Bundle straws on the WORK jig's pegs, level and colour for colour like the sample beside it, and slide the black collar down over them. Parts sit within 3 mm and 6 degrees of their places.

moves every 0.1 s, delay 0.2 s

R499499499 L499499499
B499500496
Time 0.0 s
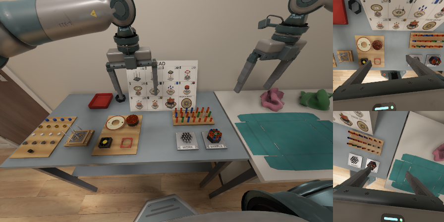C545 R587566345500600500598500517128e637490276 L471571343500600500598500518128e393516313 E489545

B497501486
B495501472
B492502459
B489503447
B487504437
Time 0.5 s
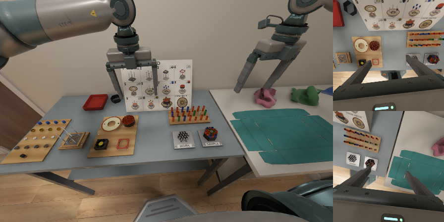C545 R587566345500600500598500517128e636490278 L471571343500600500598500518128e392516311 E489545

B486504430
B486504426
B486504424
B486504425
B486504429
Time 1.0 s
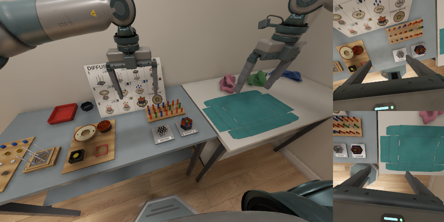C545 R587566345500600500598500517128e635491281 L471571343500600500598500517128e390516311 E489545

R499498498 L499499498 B487504436
B489503445
B492502457
B494501470
B497501484
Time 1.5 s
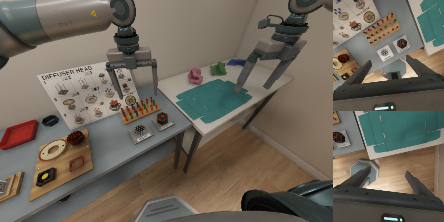C545 R587566345499600500598501517128e636491279 L471571344500600500598500517128e391516312 E489545

hold
hold
hold
hold
hold
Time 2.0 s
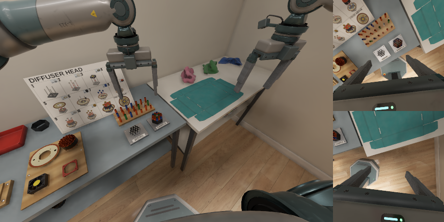C545 R587566345500600500598500517128e637490276 L471571344500600500598500518128e393516313 E489545

E503501
E521504
E549508
E574512
E581513
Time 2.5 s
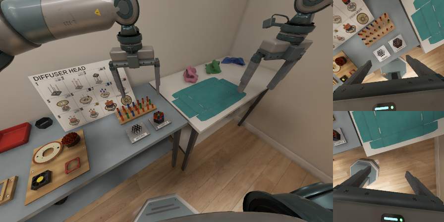C546 R592566342500600500599500513128e639490271 L476571345500600500599500513128e396516317 E491546

E564511
hold
hold
hold
hold
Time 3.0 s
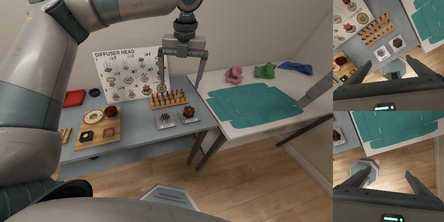C549 R623565306500600500598500481128e644489224 L514570346500600500598500481128e430515346 E510549

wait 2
L498500500500499500460
L496502503500497500460
L494506508500494500460
L489513516500491500460
L485520524500489500460
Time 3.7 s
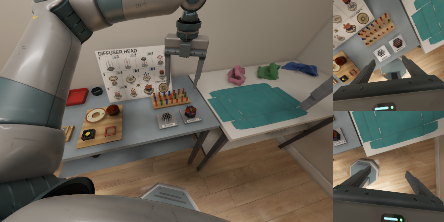C549 R624565305500600500598500480128e644489222 L515570347500600500598500481088e431515347 E511549

L480528533500487500473
L477533538500486499500
L476538540501485499500
L476541538501485500500
L479546533501485500500
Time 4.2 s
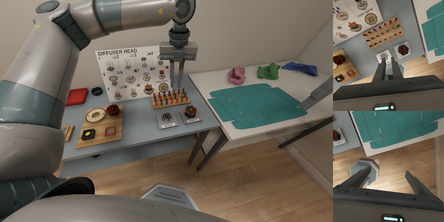C549 R624565305500600500598500480128e644489222 L509580358500600499600500497020e425522349 E511549

L483550526501486500500e491527504
L488549518501489500500e492525503
L492545511501493500500
L496534506
L498523502500498500500
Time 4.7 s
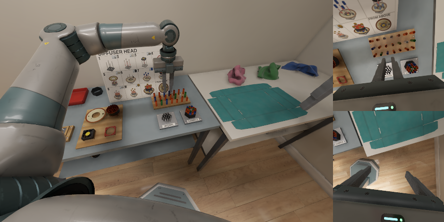C549 R624565305500600500598500480128e645489222 L501602372500600500598500519020e418535350 E511549

L499512500
hold
hold
hold
hold
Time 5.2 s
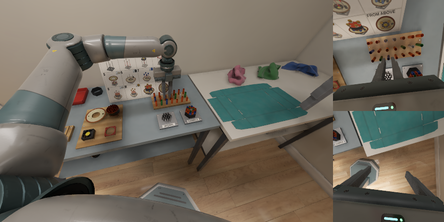C549 R624565305500600500598500480128e645489222 L500610373500600500598500522020e418539351 E511549

hold
L498499499
L498498499
hold
L498498499
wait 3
L500507499
L500515499
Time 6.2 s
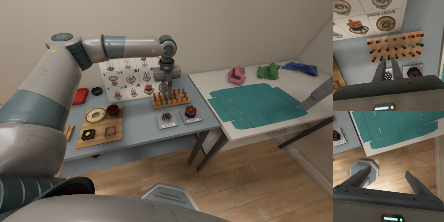C549 R624565305500600500598500480128e644489222 L500610373500600500598500522020e418539351 E511549

L500520499
L500518499
L499511499
hold
hold
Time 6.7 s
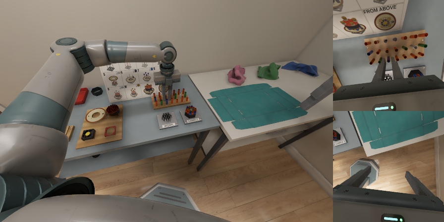C549 R624565305500600500598500480128e644489222 L500616373500600500598500522020e418542351 E511549

hold
L499499499500500499488
hold
hold
hold
hold
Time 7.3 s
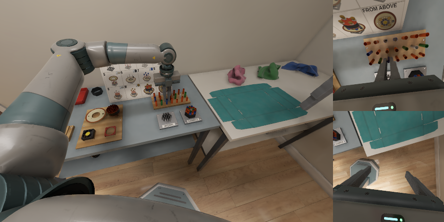C549 R624565305500600500598500480128e644489222 L500617373500600500598500522010e418543351 E511549

L499498499501500500497
L499497500500500500506
L499496500
L499496500500500500500
L499497499
hold
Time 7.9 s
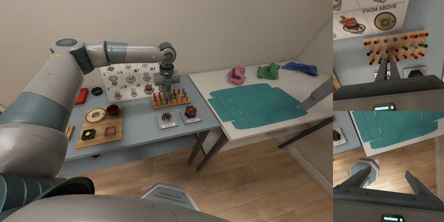C549 R624565305500600500598500480128e644489222 L500616373500600500598500522011e418543351 E511549

hold
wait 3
L499492499
L499484499
L499473497
L497466492
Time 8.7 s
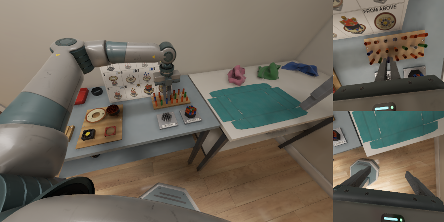C549 R624565305500600500598500480128e644489222 L500615373500600500598500522011e418542351 E511549

L494468476
L491476460e487482494
L489489448
L489500447
L490507456
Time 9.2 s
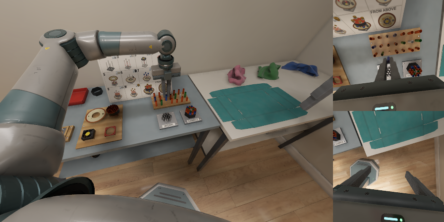C549 R624565305500600500598500480128e644489222 L499604367500600501598499522011e415535350 E511549

L493510469
L496507483
hold
hold
L499500499
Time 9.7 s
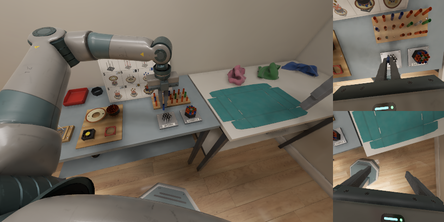C549 R624565305500600500598500480128e645489222 L496605350500600500598500522011e410535348 E511549

hold
hold
hold
L499504499
L499508498
L499513498
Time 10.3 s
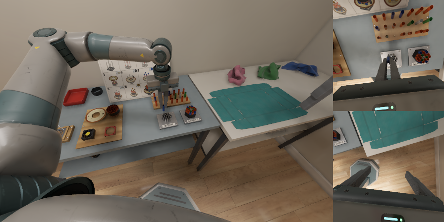C549 R624565305500600500598500480128e644489222 L496606350500600500598500522011e410535348 E511549

L499515498
L499519499
L499521499
L499519499
L499513499500500500510
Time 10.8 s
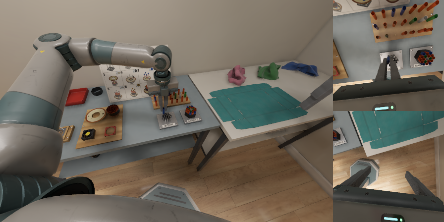C549 R624565305500600500598500480128e644489222 L496612349500600500598500522011e410538349 E511549

L499507499500500500509
hold
hold
hold
hold
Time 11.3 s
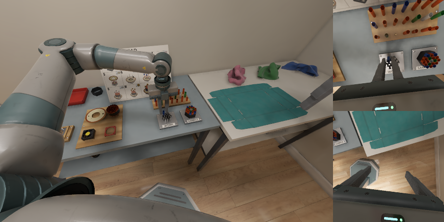C549 R624565305500600500598500480128e644489222 L496617349500600500598500522020e411542349 E511549

L497493503
L494487508
L487482520e491490496
L481483530e485490494
L476486539
L474491541
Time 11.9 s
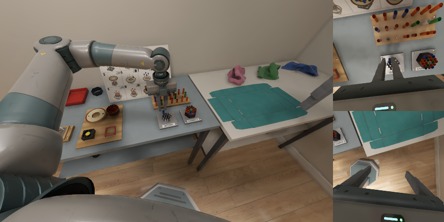C549 R624565305500600500598500480128e644489222 L493613354500600500598500522020e409540349 E511549

L478500535
L483510526
L490517514
L495517506
L499512501
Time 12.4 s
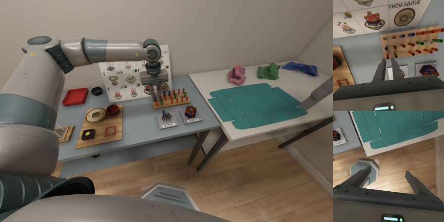C549 R624565305500600500598500480128e645489222 L485612369500600499598500522020e403540346 E511549

hold
hold
hold
L499499499500500500488
hold
hold
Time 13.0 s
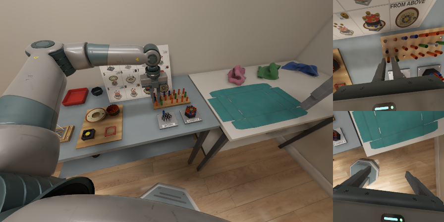C549 R624565305500600500598500480128e645489222 L484616370500600500598500522020e402543347 E511549

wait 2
L499498499500500500497
L499497499500500500505
hold
L499497499
L499497499
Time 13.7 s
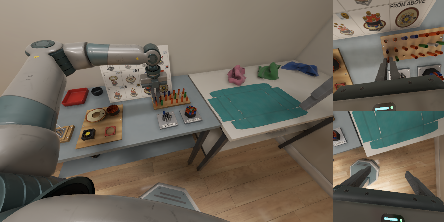C549 R624565305500600500598500480128e645489222 L484616369500600500598500522011e403542347 E511549

hold
hold
hold
L499493500
L500485499
L501473498
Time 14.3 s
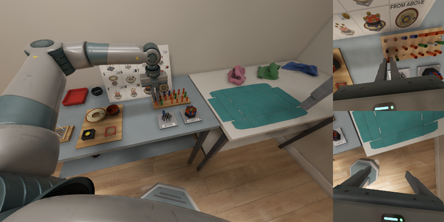C549 R624565305500600500598500480128e645489222 L484615369500600500598500522011e402542347 E511549

L504466493
L514468480
L524476467e518482504
L532489458e526488507
L533500457e527494508
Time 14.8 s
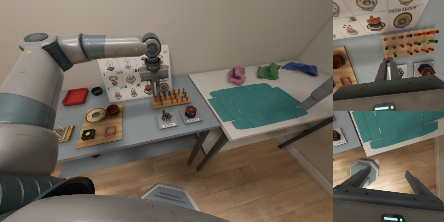C549 R624565305500600500598500480128e645489222 L486605367500600500598500522011e403537346 E511549

L527508464e522500507
L518510475e517505506
L509507486e508503503
Le505504502
hold
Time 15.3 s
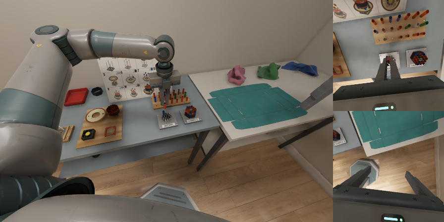C549 R624565305500600500598500480128e644489222 L498605352499600500598501522011e413534349 E511549

hold
hold
L499504500
L498509500
L497513500
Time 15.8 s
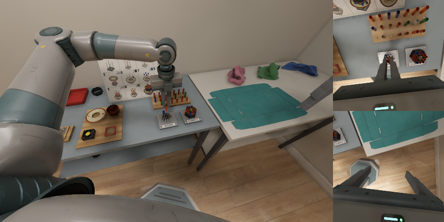C549 R624565305500600500598500480128e645489222 L499606350500600500598500522011e414535349 E511549

L497514500
L497514499
L498513499
L498511499
L499509499500500500510
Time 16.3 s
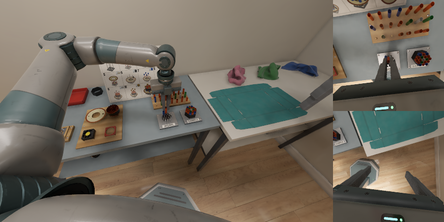C549 R624565305500600500598500480128e645489222 L499612351500600500598500522011e414539350 E511549

L499506499500500500509
hold
hold
hold
hold
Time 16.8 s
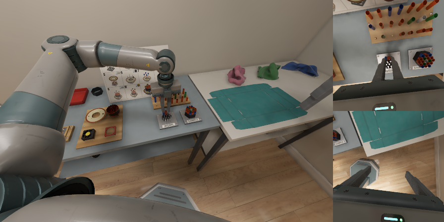C549 R624565305500600500598500480128e645489222 L499615350500600500598500522020e414540350 E511549

L497492503
L494487508
L487483519
L480485529
L474488539e482497494
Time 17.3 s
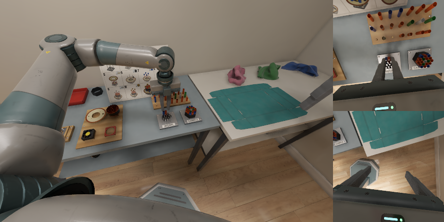C549 R624565305500600500598500480128e644489222 L498612352500600500598500522020e413539350 E511549

L472492543e482498494
L472498544e485501495
L473504542
L477511535501500500500
L483516526
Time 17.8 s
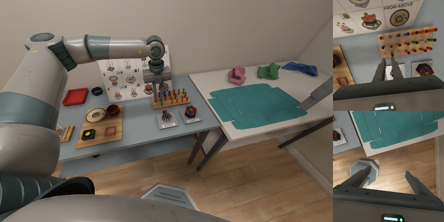C549 R624565305500600500598500480128e645489222 L488609369500600499598500522020e406538347 E511549

L490518514
L495517506
L498511501
L499505500
hold
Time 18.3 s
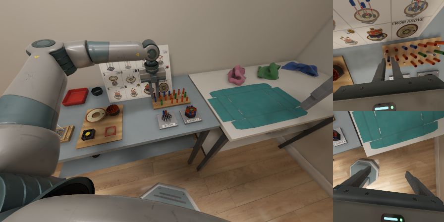C549 R624565305500600500598500480128e645489222 L482616378500600500598500522020e403542347 E511549

hold
hold
L500499499500500500488
hold
L499499499
hold
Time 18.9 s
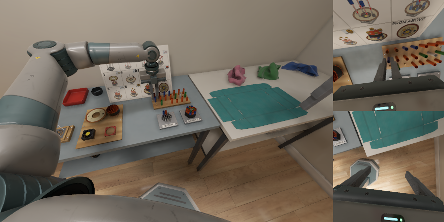C549 R624565305500600500598500480128e645489222 L482616378500600500598500522011e403543347 E511549

hold
L499498499500500500497
L499497499500500500505
L499496499
L499496499
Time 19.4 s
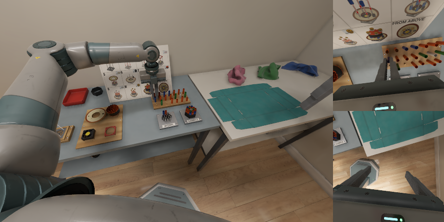C549 R624565305500600500598500480128e645489222 L482616378500600500598500522010e403543347 E511549

hold
hold
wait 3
L499493499
L500485499
L501473497
